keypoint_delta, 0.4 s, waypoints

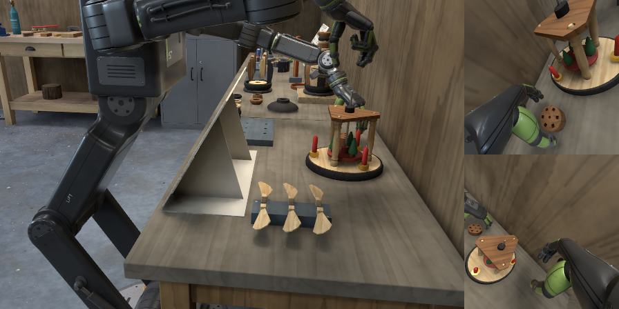R 278 144 987, 0 100 0, 99 0 11, 45, tips 15 17 124, 24 77 126, 6 77 125, -10 40 66, -22 40 59. L 379 400 1287, 0 100 0, -68 0 74, 80, tips 15 1 125, 24 -94 125, 7 -95 126, -10 -40 66, -22 -39 59. Base. Camera 464, 0 36 93, 100 -1 0

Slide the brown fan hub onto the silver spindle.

R500500500496500499504500500t500500500i500500500m500499500r500500500l500500500 L499540501503500497497500504t500500500i500500500m500500500r500500500l500500499 B500500500
